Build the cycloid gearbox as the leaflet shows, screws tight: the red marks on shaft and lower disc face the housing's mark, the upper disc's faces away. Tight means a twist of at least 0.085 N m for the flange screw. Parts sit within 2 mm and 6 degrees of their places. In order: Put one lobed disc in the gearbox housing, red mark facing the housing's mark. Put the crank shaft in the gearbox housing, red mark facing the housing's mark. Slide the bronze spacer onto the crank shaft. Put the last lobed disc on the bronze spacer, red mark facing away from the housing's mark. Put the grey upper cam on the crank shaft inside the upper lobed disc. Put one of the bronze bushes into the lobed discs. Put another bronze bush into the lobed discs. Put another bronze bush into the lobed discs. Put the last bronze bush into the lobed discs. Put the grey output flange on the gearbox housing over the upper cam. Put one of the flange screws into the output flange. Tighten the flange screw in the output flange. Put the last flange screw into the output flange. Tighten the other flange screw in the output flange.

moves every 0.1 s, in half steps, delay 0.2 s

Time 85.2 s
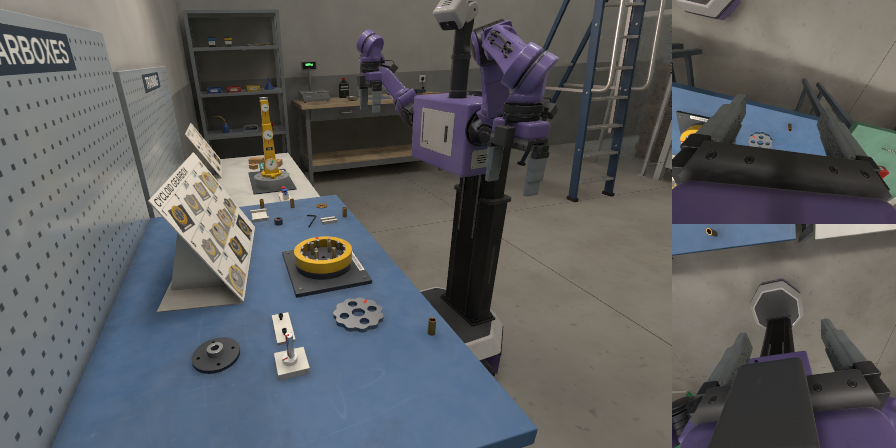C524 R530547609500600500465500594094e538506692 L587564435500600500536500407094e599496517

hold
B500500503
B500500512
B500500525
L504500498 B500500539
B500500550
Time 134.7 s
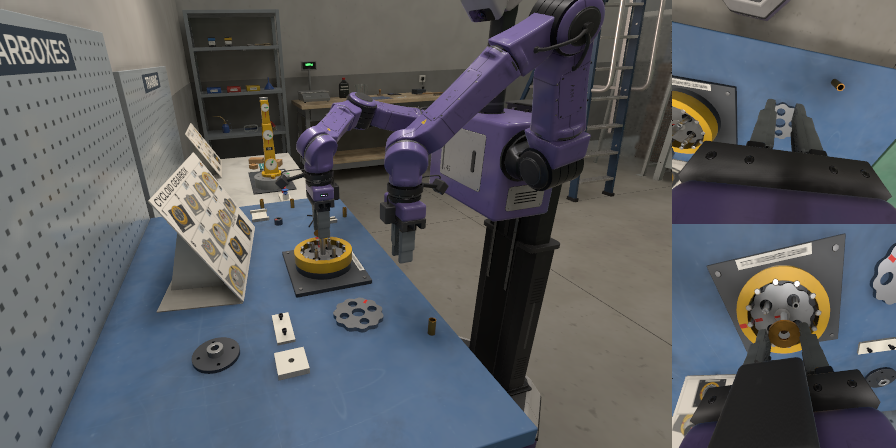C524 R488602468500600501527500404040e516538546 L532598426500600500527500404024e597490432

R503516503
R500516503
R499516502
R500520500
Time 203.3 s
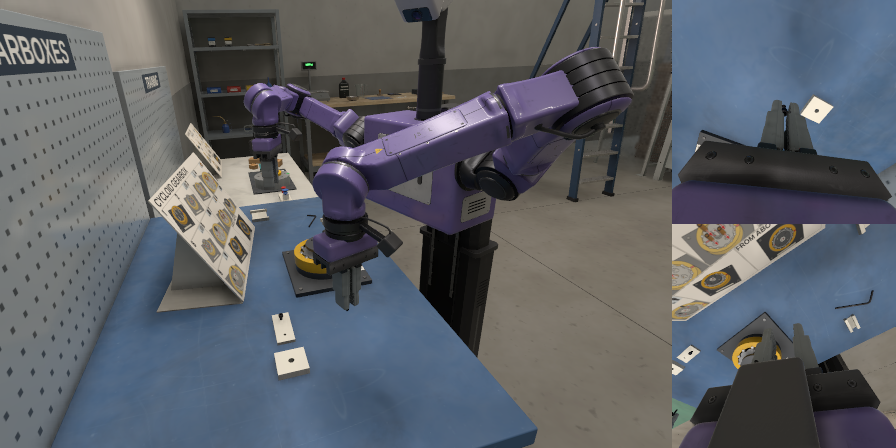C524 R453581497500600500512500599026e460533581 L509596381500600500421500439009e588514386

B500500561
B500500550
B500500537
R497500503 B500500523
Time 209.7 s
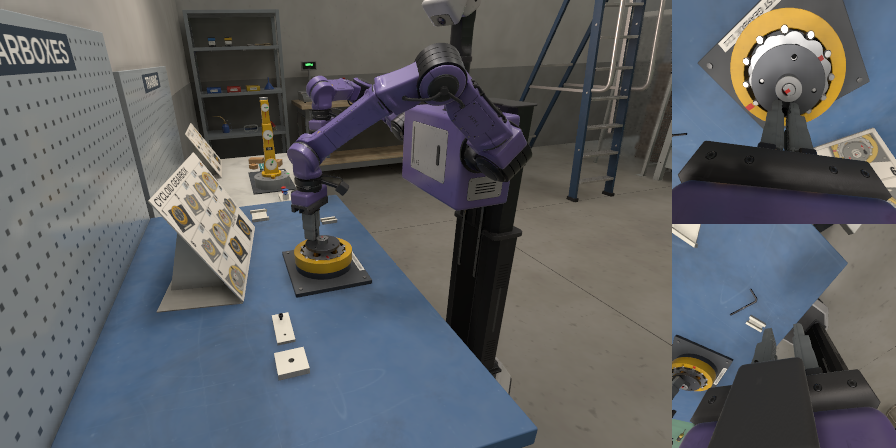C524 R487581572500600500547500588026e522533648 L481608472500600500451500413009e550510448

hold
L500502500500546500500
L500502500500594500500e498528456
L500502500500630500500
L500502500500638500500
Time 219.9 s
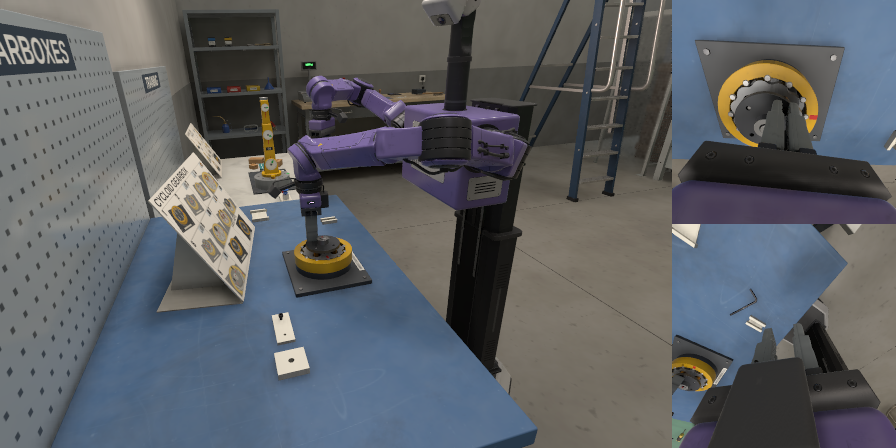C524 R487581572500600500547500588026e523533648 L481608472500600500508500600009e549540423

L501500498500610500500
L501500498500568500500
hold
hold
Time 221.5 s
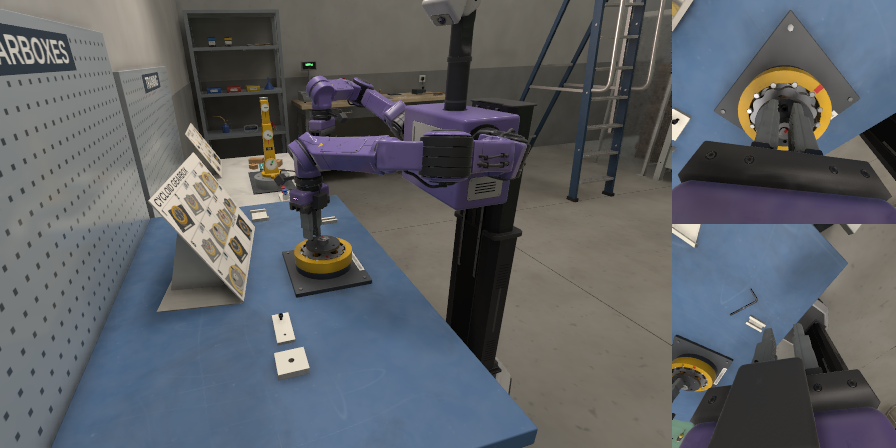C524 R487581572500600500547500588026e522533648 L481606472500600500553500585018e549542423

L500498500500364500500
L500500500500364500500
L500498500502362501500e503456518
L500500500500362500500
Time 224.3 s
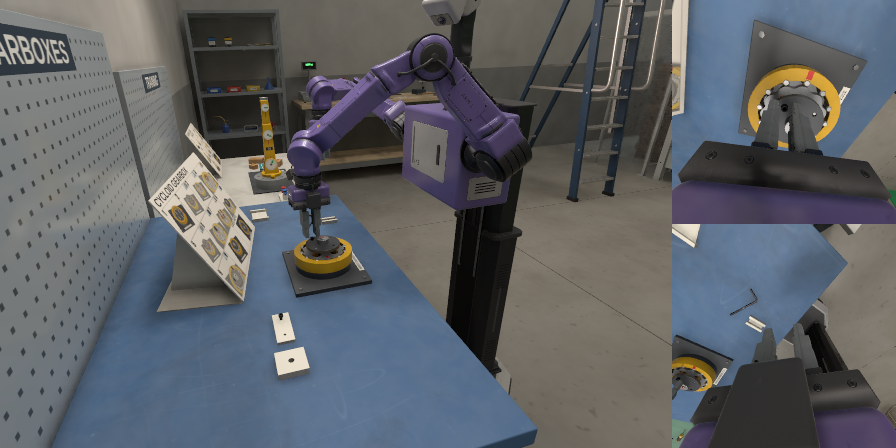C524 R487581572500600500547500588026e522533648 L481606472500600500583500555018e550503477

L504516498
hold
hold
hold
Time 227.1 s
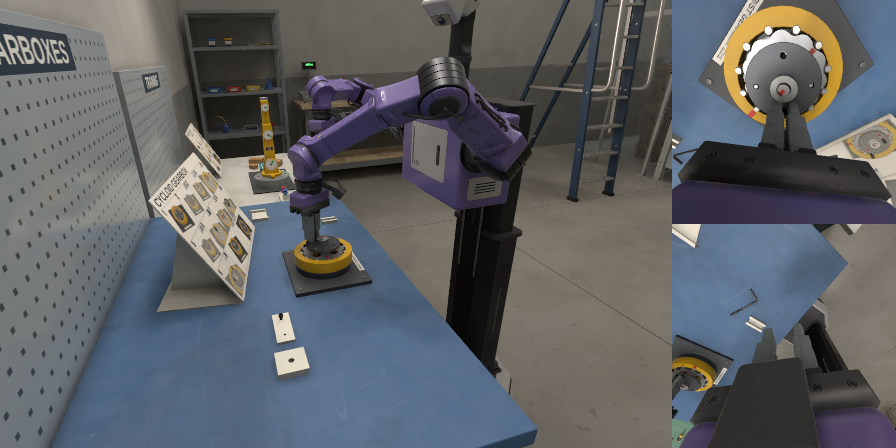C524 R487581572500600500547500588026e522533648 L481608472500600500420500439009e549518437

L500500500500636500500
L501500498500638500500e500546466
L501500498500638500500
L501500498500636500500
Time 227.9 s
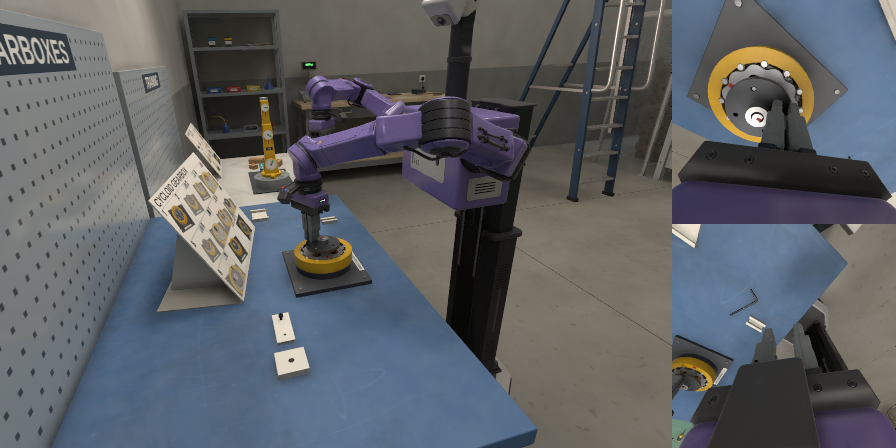C524 R487581572500600500547500588026e523533648 L481609472500600500448500585009e549533426

L501500498500636500500
L501500498500636500500
L501500498500636500500e499540489
L501500498500612500500
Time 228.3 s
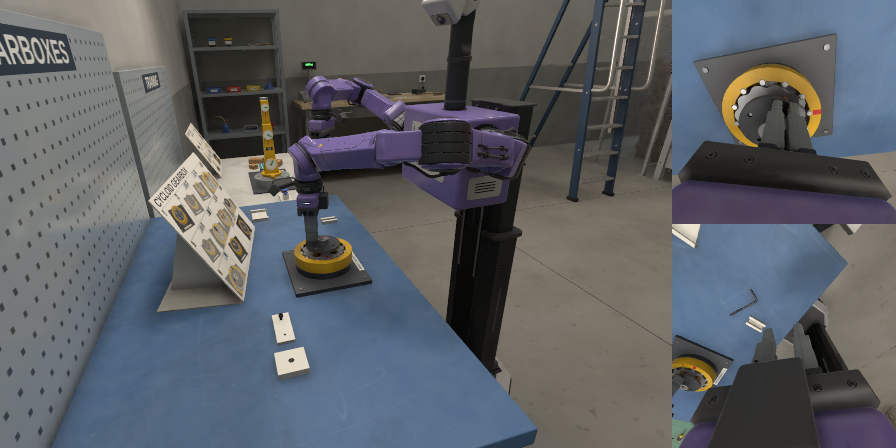C524 R487581572500600500547500588026e522533648 L481609472500600500528500596009e548540423

L501500498500566500500
L501500498500526500500
hold
hold
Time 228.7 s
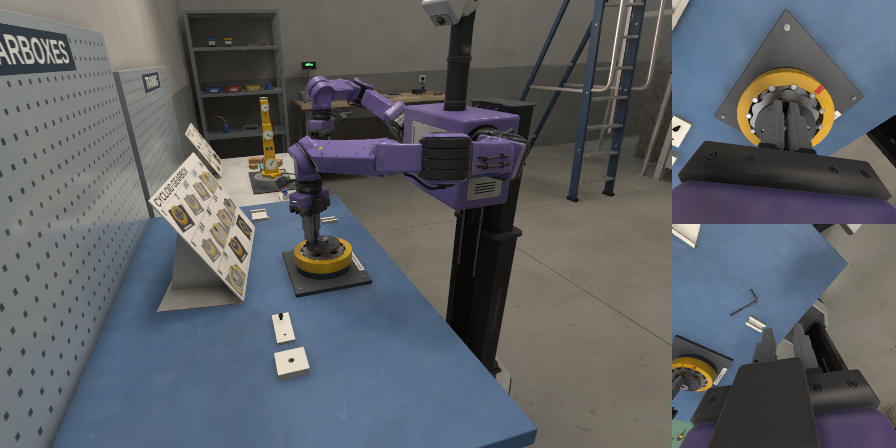C524 R487581572500600500547500588026e522533648 L481609472500600500571500570009e548545422

hold
L501500498500498500510
L501500498500498500509
hold
hold
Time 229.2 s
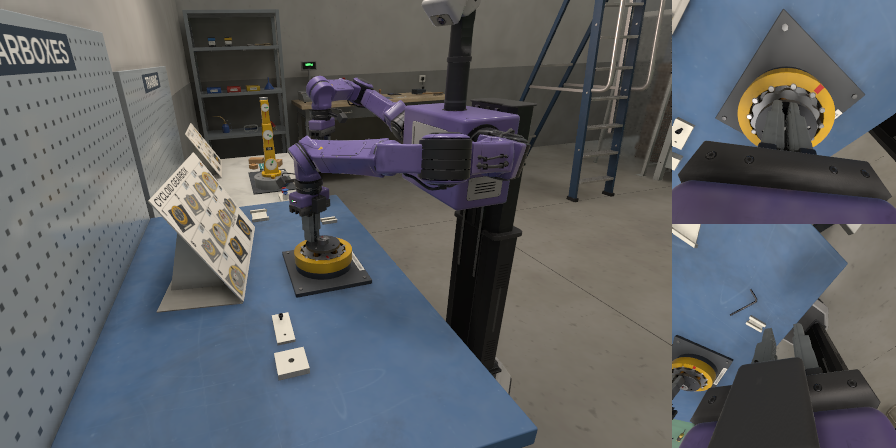C524 R487581572500600500547500588026e522533648 L481609472500600500571500570019e549545422

L500496503
L500486503
L499480502500476500500
L497480500500430500500
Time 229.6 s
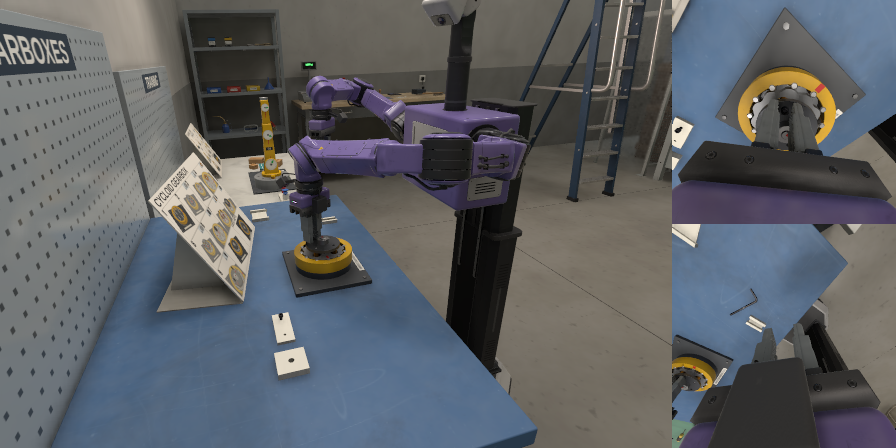C524 R487581572500600500547500588026e522533648 L481608472500600500571500570018e549544422

L497488500500390500500e500462513
L499494502500368500500e500464513
L499498502500364500500
L500498500500364500500
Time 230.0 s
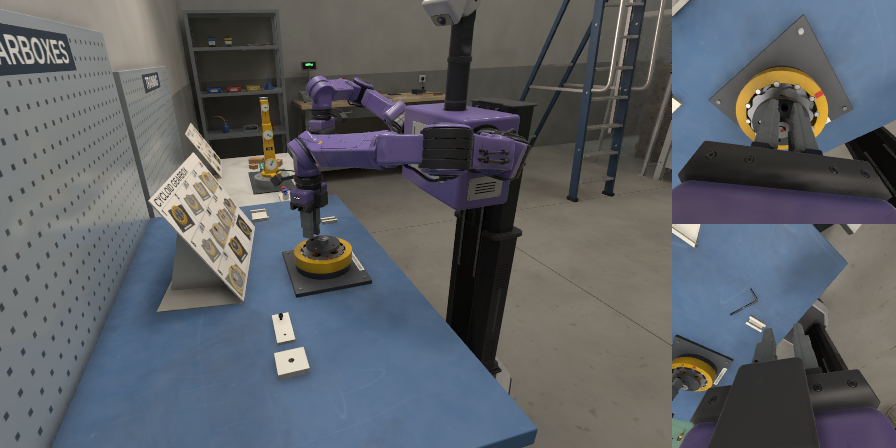C524 R487581572500600500547500588026e522533648 L481605472500600500534500594018e549538424

L500498500502364501500e500460518
L500498500502364501500
L502500501500364500500
L500500500500364500500e502458525
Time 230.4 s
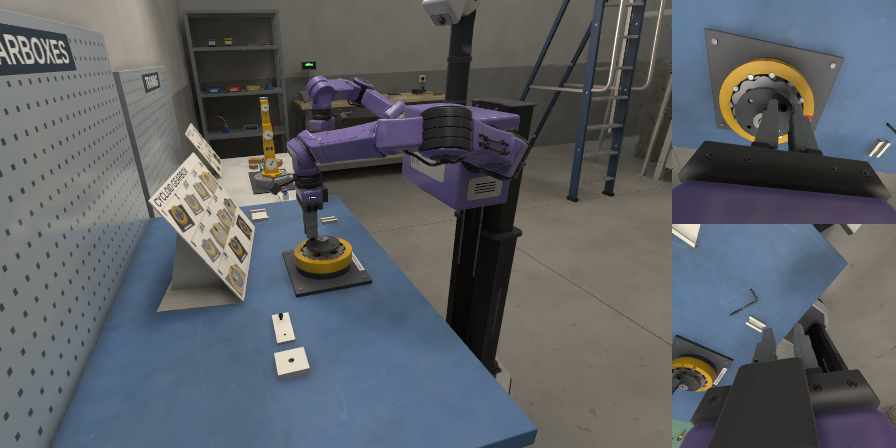C524 R487581572500600500547500588026e522533648 L481605472500600500453500588018e549531427

L500500500500364500500
L500498500500364500500
L500498500500364500500e503456534
L500498500500364500500
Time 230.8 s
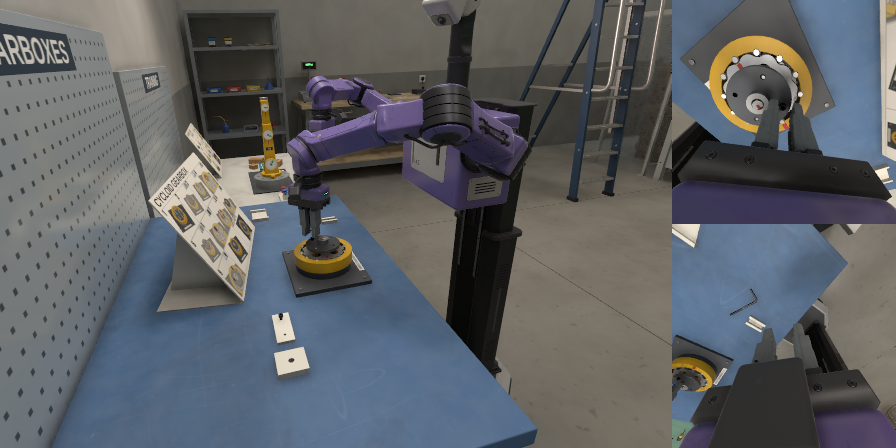C524 R487581572500600500547500588026e522533648 L481605472500600500403500524018e549523432

L500500500502364501500
L500500500502364501500e504458542
L500500500500364500500
L502498501501364498500
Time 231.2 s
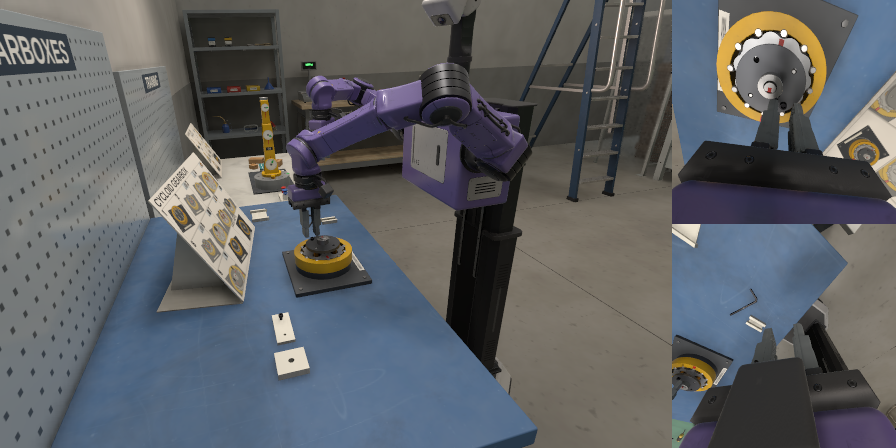C524 R487581572500600500547500588026e522533648 L481605472499600500417499444018e550516439

L500498500500364500500e502464554
L500500500502364501500
L501500498500364500500
L501500498500364500500
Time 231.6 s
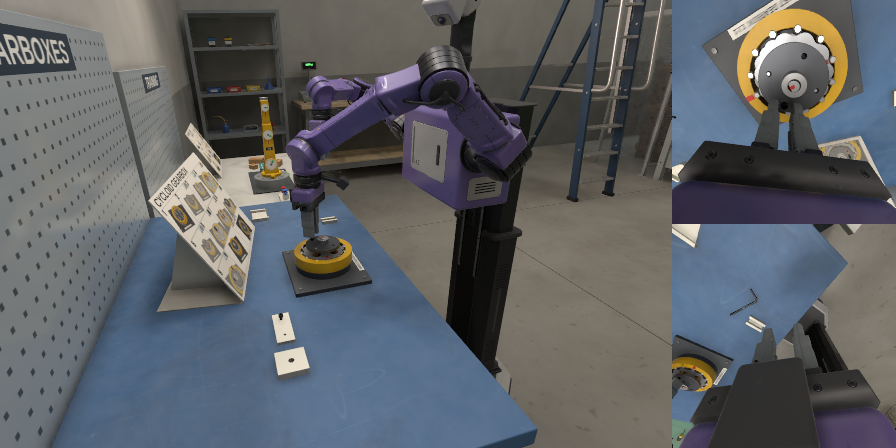C524 R487581572500600500547500588026e522533648 L481605472500600500486500401018e550509448

L500498500500364500500
L499500502502364501500e501480561
L500500500502364501500
L500500500502364501500
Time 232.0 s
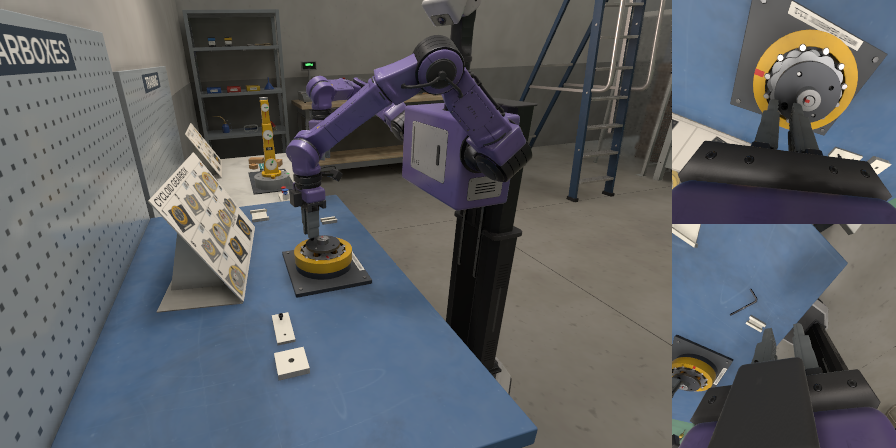C524 R487581572500600500547500588026e522533648 L481605472500600499564500424018e550504460

L501500498500364500500
L500500500500366500500
L500502500500366500500e498500548
L500504500500364500500e497502534
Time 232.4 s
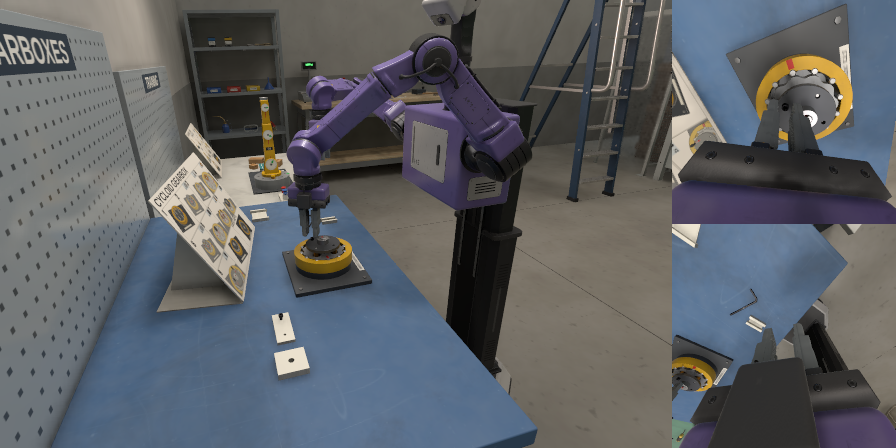C524 R487581572500600500547500588026e522533648 L481605472500600500600500497018e550503472

L501512498500388500500
L503520500500434500500
L503520500
hold
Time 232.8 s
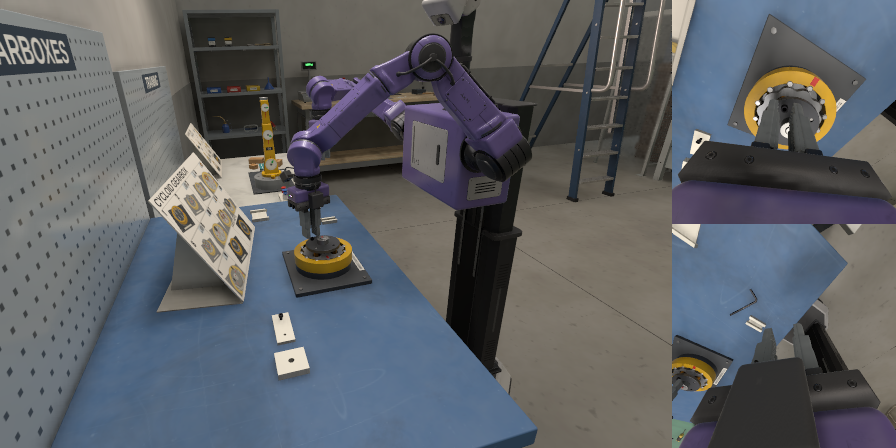C524 R487581572500600500547500588026e522533648 L481606472500600500574500567018e549504478

hold
L501500498
hold
hold
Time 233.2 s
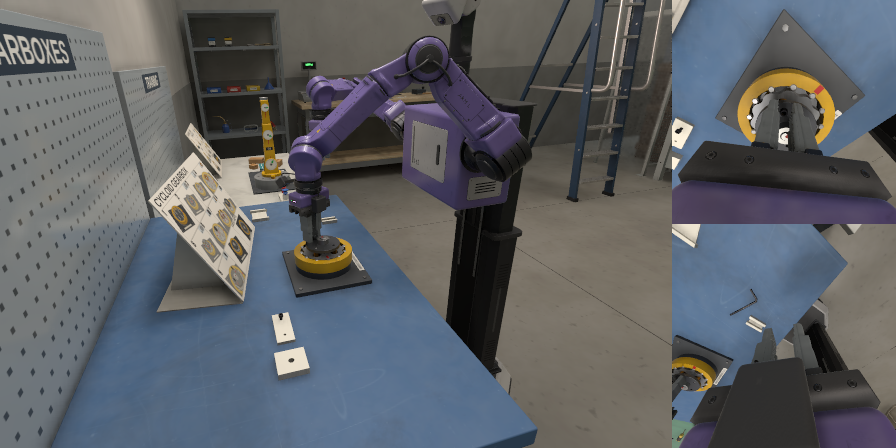C524 R487581572500600500547500588026e522533648 L481609472500600499571500570018e549504478

L500500500500500500483
hold
hold
hold
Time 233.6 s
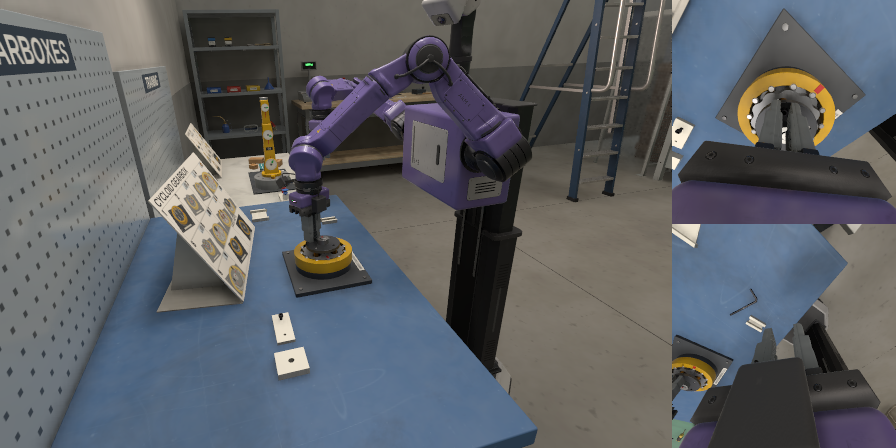C524 R487581572500600500547500588026e522533648 L481609472500600499571500570009e549504478

L500500500500524500500
L500500500500568500500
L500500500500610500500
L500500500500630500500
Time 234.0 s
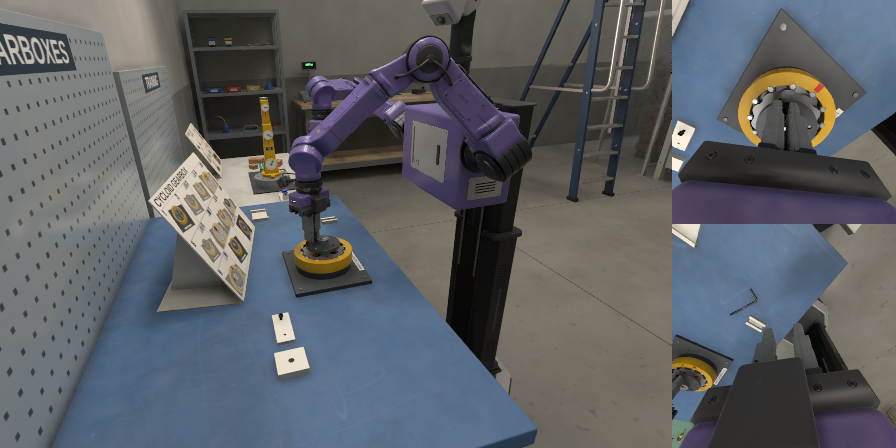C524 R487581572500600500547500588026e522533648 L481609472500600499581501559009e549504476

L500500500501636498500e502506429
L501500498501638498500
L501500498501638498500
L501500498501636498500
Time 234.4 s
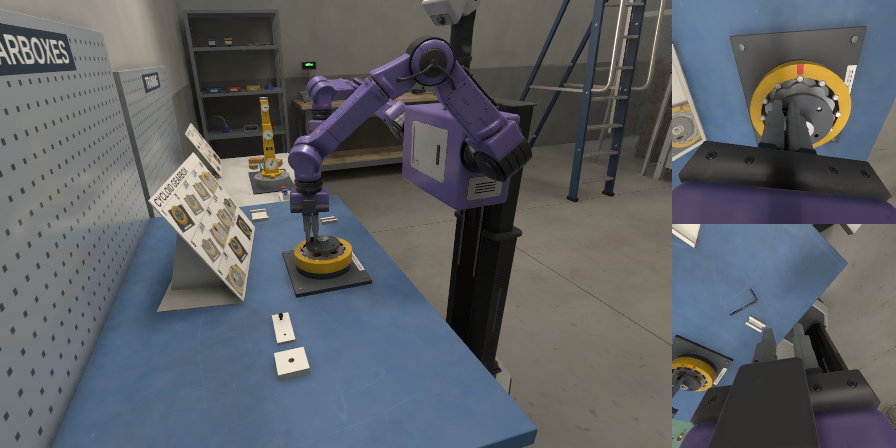C524 R487581572500600500547500588026e523534648 L481609472500600499598500482009e549505465

L501500498500634500500e500520429
L501500498500634500500
L501500498500636500500
L501500498501636498500
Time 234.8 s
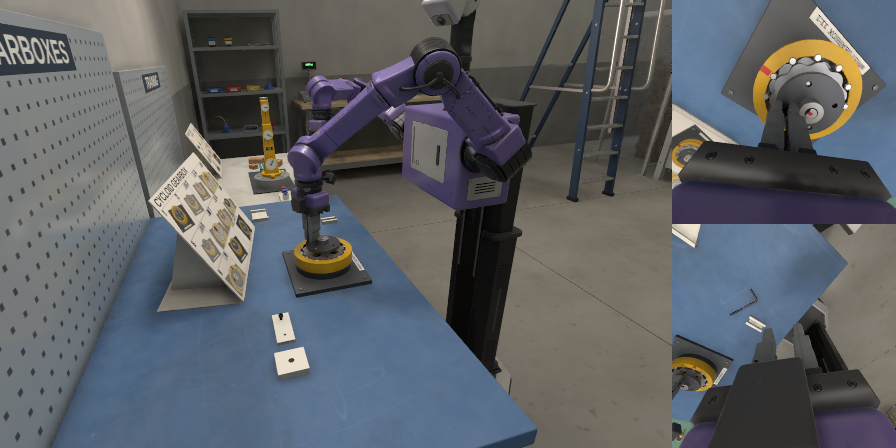C524 R487581572500600500547500588026e523533648 L481609472499600499552500415009e549508453

L500500500501638498500e499538439
L500500500500636500500
L500500500500636500500e498544443
L500500500500636500500
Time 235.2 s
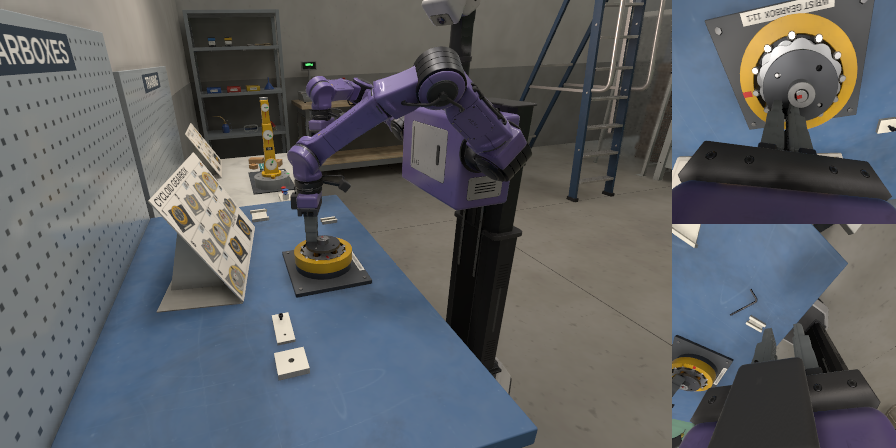C524 R487581572500600500547500588026e523533648 L481609472500600500471500404009e549513443

L500500500500636500500
L500500500500636500500e499546457
L500500500500636500500
L500500500500636500500
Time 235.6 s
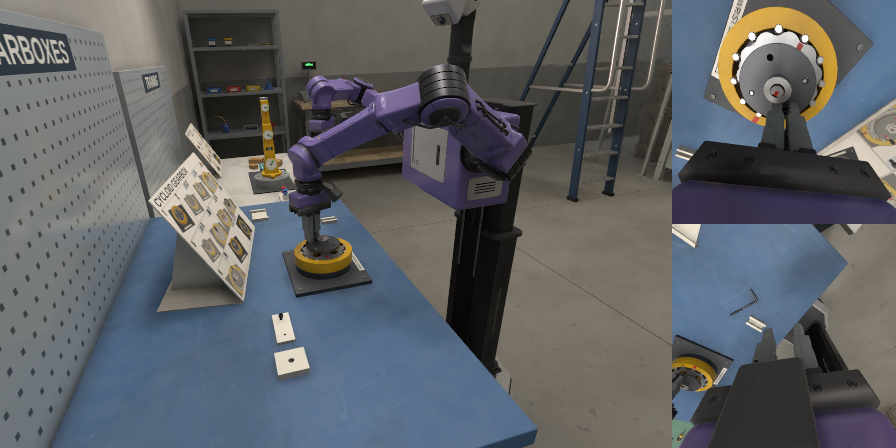C524 R487581572500600500547500588026e522533648 L481609472500600500410500457009e549521434

L501500498500636500500e500546466
L501500498500636500500
L501500498500636500500
L501500498500636500500e499542476
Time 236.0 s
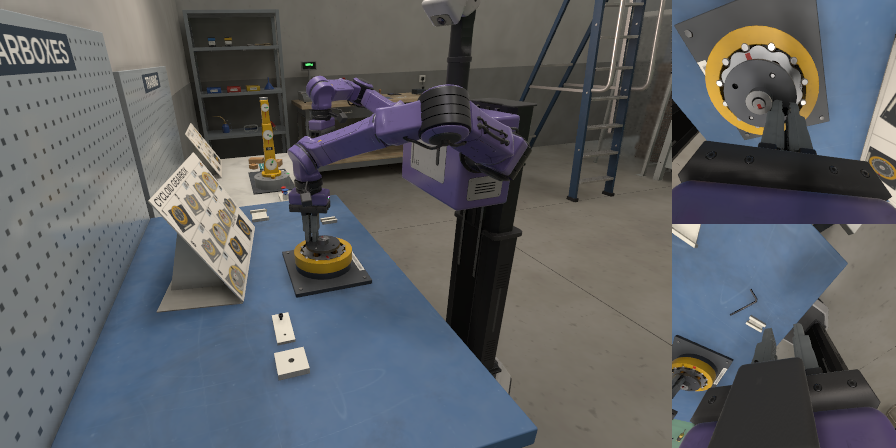C524 R487581572500600500547500588026e523533648 L481609472500600500408500538009e549529428

L501500498500636500500
L501500498500636500500
L501500498500636500500e501540483
L501500498500636500500
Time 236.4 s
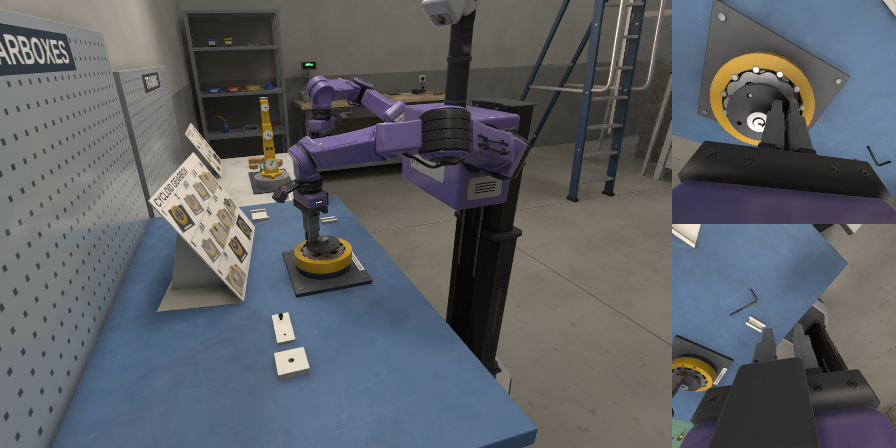C524 R487581572500600500547500588026e522533648 L481609472500600500466500594008e549536425

L501500498500636500500e499546486
L501500498500636500500
L501500498500612500500
L501500498500568500500
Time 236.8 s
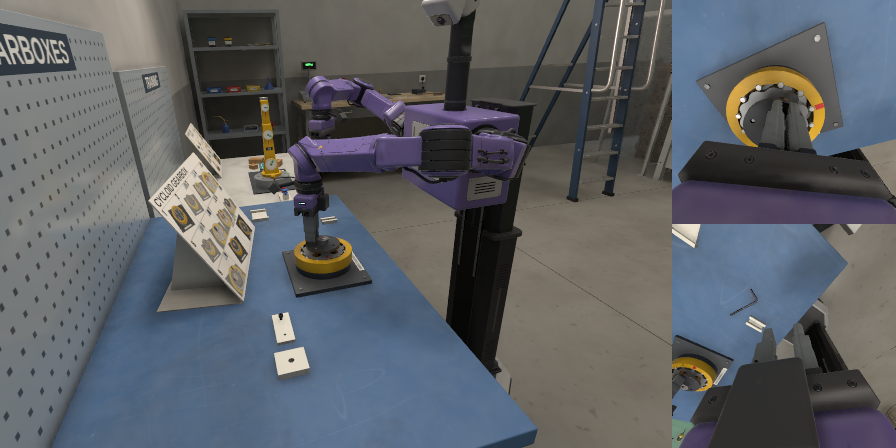C524 R487581572500600500547500588026e523533648 L481609472500600500547500588009e548543422

hold
hold
hold
L501500498500498500510
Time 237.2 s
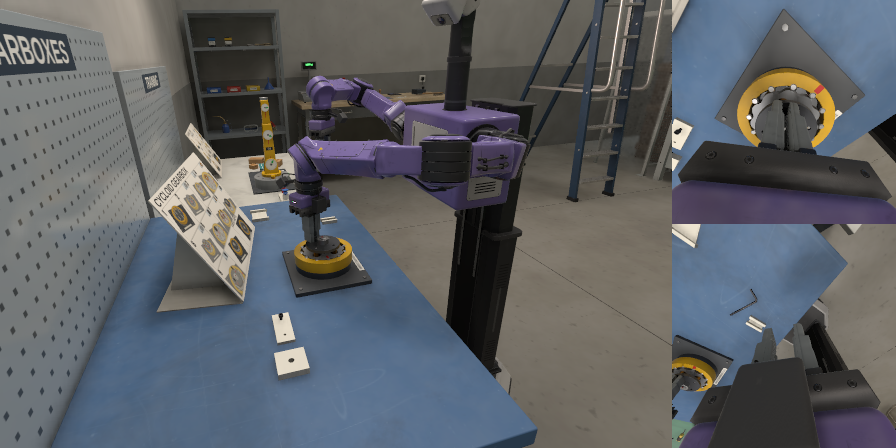C524 R487581572500600500547500588026e522533648 L481609472500600500572500570009e548545422

L501500498500498500509
hold
hold
hold
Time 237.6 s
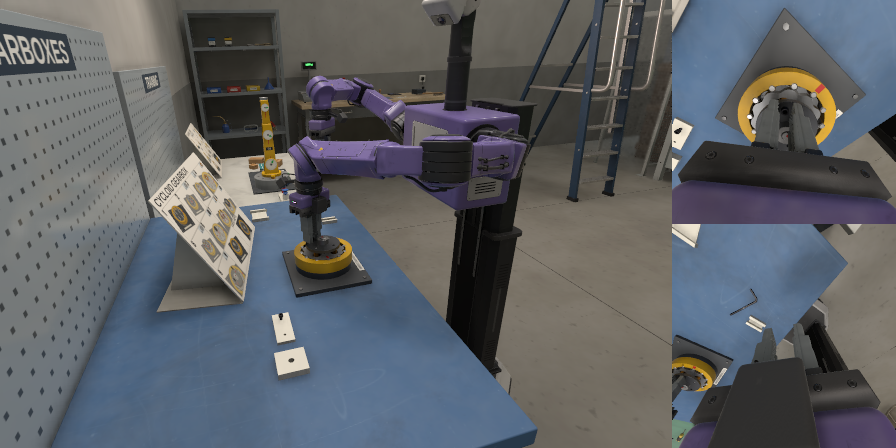C524 R487581572500600500547500588026e522533648 L481609471500600500571500570018e549545422

L499490502
L500482500500492500500
L499478502500454500500
L499482502500410500500e499468510
L497488503500376500500e500462513
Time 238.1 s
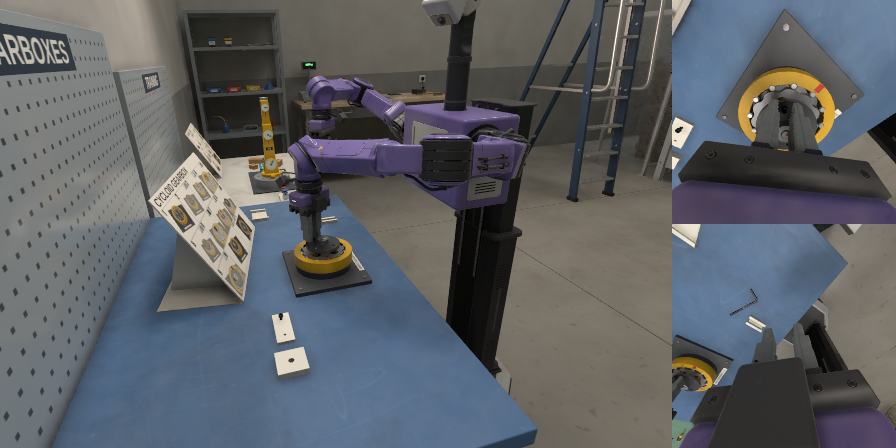C524 R487581572500600500547500588026e522533648 L481607472500600500569500572018e549543422

L499494502500366500500e500464513
L500500500500364500500
L500500500500364500500
L500500500500362500500e500462518
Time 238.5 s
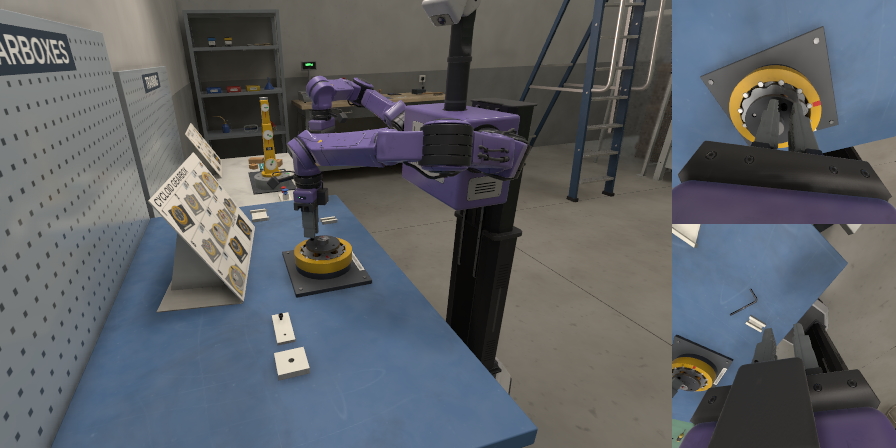C524 R487581572500600500547500588026e522533648 L481605472500600500504500600018e549537424

L500498500500362500500
L500500500500364500500
L500500500500364500500
L500500500500364500500e504458527
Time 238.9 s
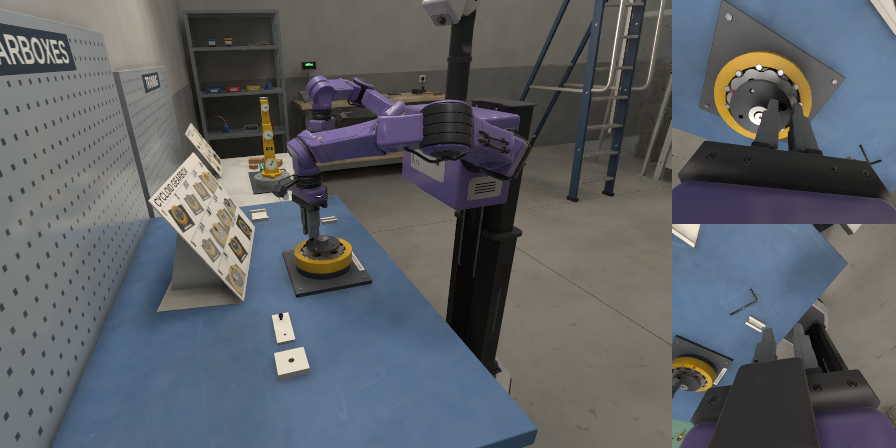C524 R487581572500600500547500588026e522533648 L481605472500600500428500569018e549529428

L500498500502364501500
L502498501502364501500
L501498498500364500500e503456537
L500498500500364500500
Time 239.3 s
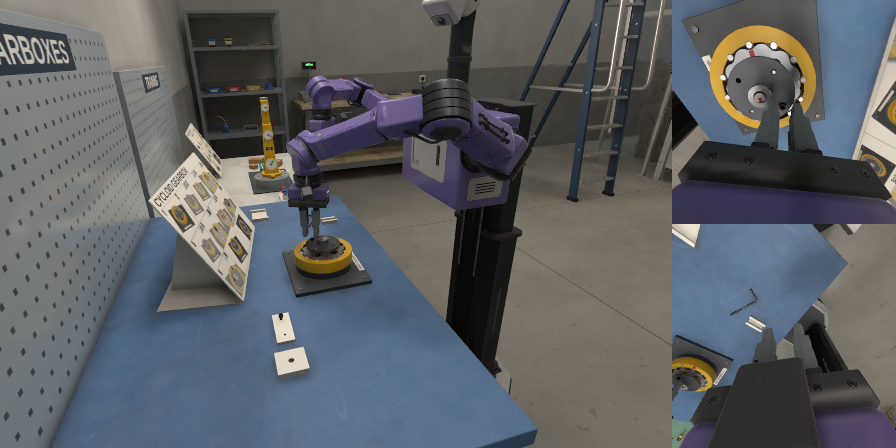C524 R487581572500600500547500588026e522533648 L481605472499600500400499493018e550522433

L500500500500364500500
L500500500500364500500e501460545
L500500500502364501500
L500498500502364501500
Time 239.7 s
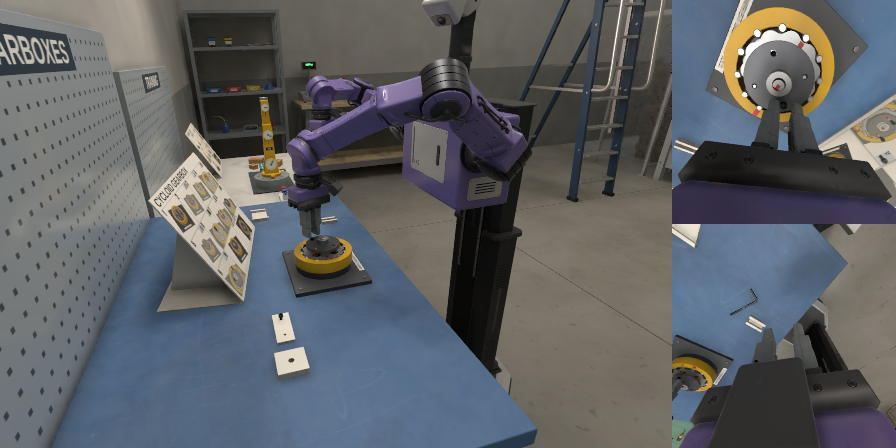C524 R487581572500600500547500588026e522533648 L481605472500600499438499421018e550514441

L500500500502364501500
L500498500501364498500e501470561
L500500500501364498500
L500500500500366500500
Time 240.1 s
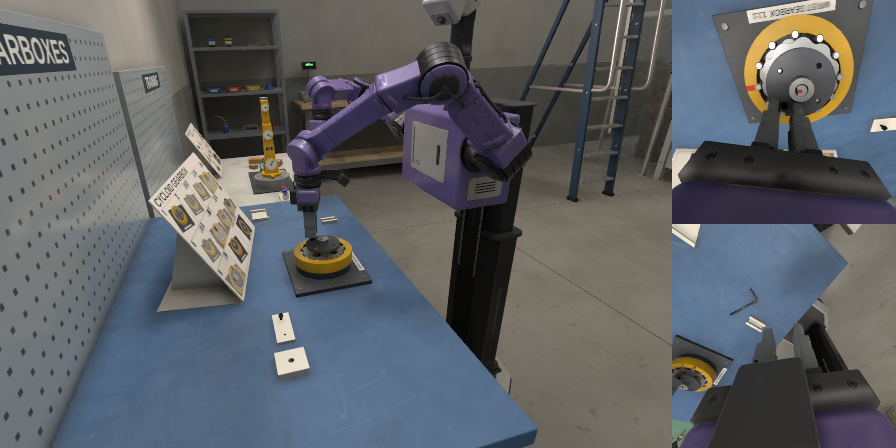C524 R487581572500600500547500588026e522533648 L481605472499600500518500402018e550507451

L500500500500366500500e501480564
L503500500500364500500
L500498500502364501500
L500500500500364500500
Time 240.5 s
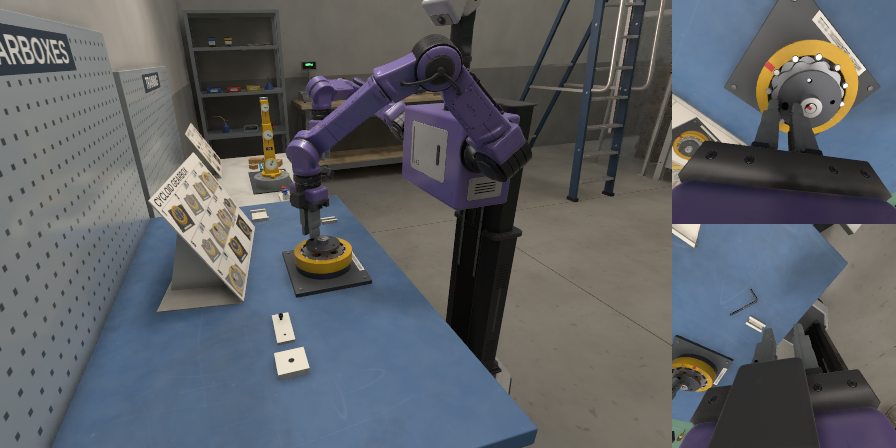C524 R487581572500600500547500588026e522533648 L481605472500600500585500447018e550504463

L500500500500364500500e499496560
L500504500500364500500
L500508500502372501500
L501518498500412500500
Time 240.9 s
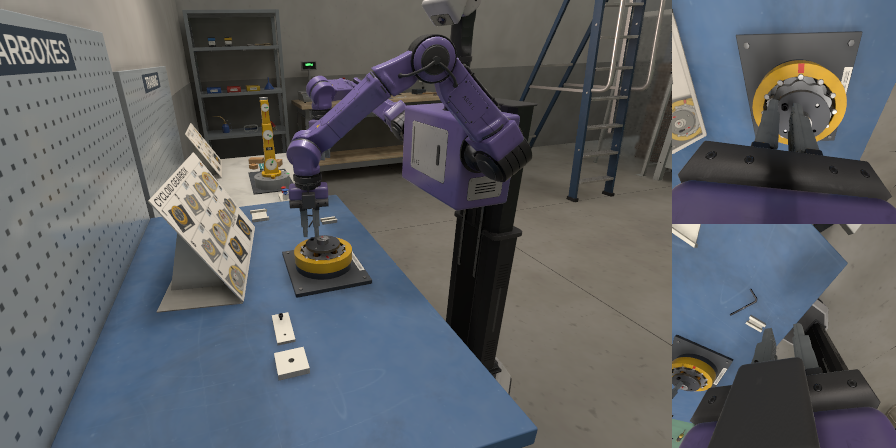C524 R487581572500600500547500588026e522533648 L481605472500600500596500528018e550503474

L503522500500456500500
L503518500
hold
L501502498
